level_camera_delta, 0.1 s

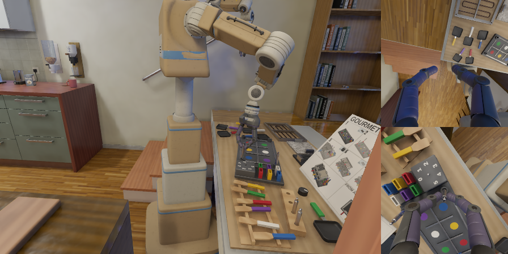R 250 392 821, -14 98 -15, -71 1 71, 6, tips 0 -12 146, 0 11 146. L 360 14 1479, 0 100 0, 18 0 -98, 28, tips 0 23 146, 0 -22 146. Base. Camera 515, 1 35 94, 100 -3 0

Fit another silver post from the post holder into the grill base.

R500506500500500499494t500510496i500486494 L500500500500500500501t500500500i500499500 B500500500
